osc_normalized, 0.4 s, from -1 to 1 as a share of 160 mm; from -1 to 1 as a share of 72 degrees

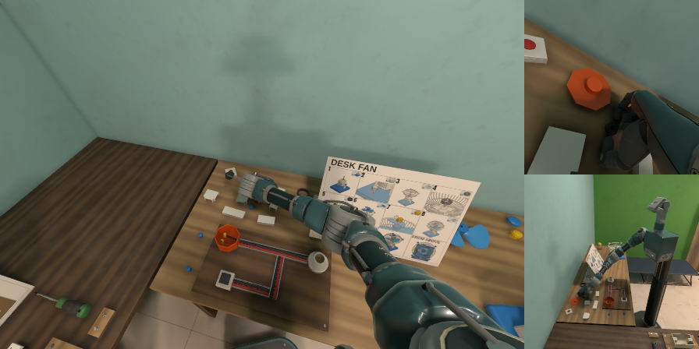R 641 -115 -5, 1 0 -100, 76 -65 0, 20, tips 17 22 106, 17 71 106, 6 43 74, -10 40 66, -21 39 60. Base. Camera 129 -17 727, 65 -12 -75, -19 -98 0

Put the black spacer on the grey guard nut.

[0.008, 0.008, 0.027, 0.000, 0.000, 0.000, 0.80, 0.003, 0.045, -0.007, 0.005, -0.043, -0.012, 0.000, 0.000, -0.023, -0.001, -0.001, -0.021, 0.000, 0.004, -0.017, 0.000, 0.000, 0.000]
